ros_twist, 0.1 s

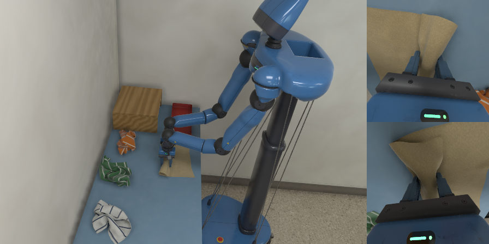R 496 -63 861, 1 0 -100, -100 0 -1, 43. L 496 56 862, 0 0 -100, 100 0 0, 41. Base. Camera 471 1508 2245, -3 -81 -59, -100 -3 9

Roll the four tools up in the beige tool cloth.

right_twist: {linear: {x: -0.002, y: -0.004, z: 0.001}, angular: {x: 0.02, y: 0.06, z: 0.00}}
right_gripper: {position: 0.038}
left_twist: {linear: {x: 0.004, y: 0.005, z: -0.003}, angular: {x: 0.08, y: -0.01, z: 0.00}}
left_gripper: {position: 0.036}
cmd_vel: {linear: {x: 0.005, y: 0.000}, angular: {z: 0.00}}
